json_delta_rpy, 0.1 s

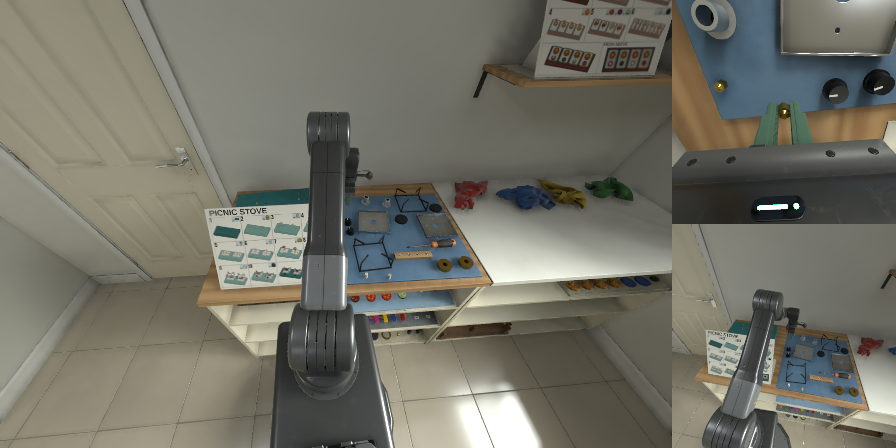R 705 -151 80, 0 0 -100, -100 7 0, 13. Base. Head -6 46. Camera -87 -10 759, 69 -7 -72, -11 -99 0

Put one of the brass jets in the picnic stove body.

{"arm": {"position": {"x": 3.3, "y": 23.4, "z": 1.6}, "rotation": {"roll": 0.0, "pitch": -0.1, "yaw": 3.0}, "grip": 0.00}}
